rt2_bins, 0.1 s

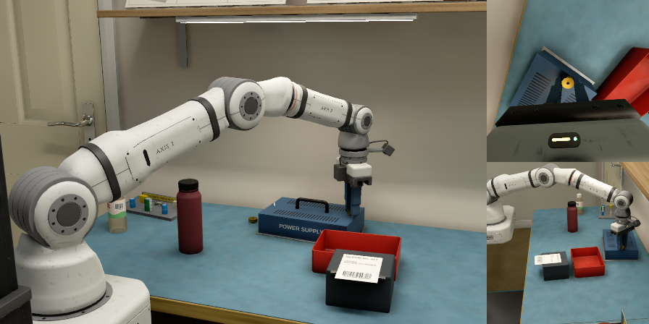R 717 -356 75, 1 0 -100, -81 -58 0, 23. Base. Camera -681 -627 546, 90 36 -24, 37 -93 -2

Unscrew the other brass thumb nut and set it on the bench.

0 128 128 128 128 128 132 176 128 128 128
